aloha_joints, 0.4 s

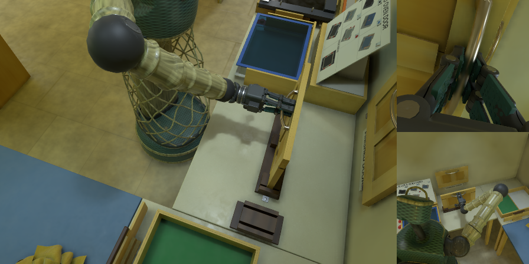R joints 110 33 32 123 -34 73 51, 766 -77 247, 91 41 1, -1 0 100, 10. Torso joints 796. Camera 952 -695 1003, -37 38 -85, 71 70 0
[1.917, 0.568, 0.560, 2.145, -0.589, 1.267, 0.893, 0.09, 0.796]

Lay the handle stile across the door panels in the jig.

[1.892, 0.562, 0.559, 2.131, -0.604, 1.279, 0.897, 0.05, 0.797]
